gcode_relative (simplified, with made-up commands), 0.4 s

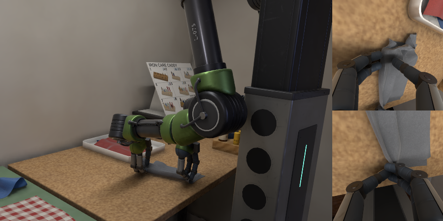R 167 31 830, 3 -19 -98, 15 -97 19, 0, tips 0 -3 141, 12 3 143, -12 6 145. L 328 81 827, 15 -40 -91, 33 -85 42, 18, tips 0 17 144, 12 -19 145, -12 -18 145. Base. Camera -419 752 1226, 69 -70 -19, -71 -71 6

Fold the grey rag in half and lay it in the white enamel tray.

T1 G91 G1 X0.0 Y0.0 Z0.0 A0.0 B0.0 C0.0 S0.5
T2 G91 G1 X-0.3 Y0.0 Z-0.7 A0.0 B0.0 C0.0 S10.4
T2 M100 (thumb) 0.0 2.9 1.4
T2 M100 (index) 0.0 -1.4 1.1
T2 M100 (middle) 0.0 -1.2 1.2
